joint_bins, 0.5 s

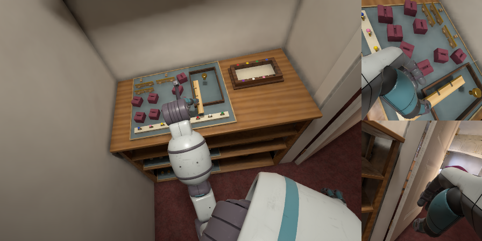R joints 1 28 -43 109 -72 -47 104, 429 -70 624, 56 13 -82, 83 -17 53, 30, tips 21 33 154, 30 83 155, 6 83 154. L joints 20 5 48 128 13 -93 89, 484 592 909, 79 -20 -58, 19 -82 55, 36, tips 21 -30 153, 30 -86 155, 5 -87 155. Torso joints 494. Base. Camera 61 249 1604, 38 40 -83, 51 -84 -18

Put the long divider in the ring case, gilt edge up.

128 128 128 128 128 128 128 64 128 128 128 128 128 128 128 128 128 119 162 135 99 202 105 153 79 128 128 128 128 128 128 128 128 128 128 128 128 128
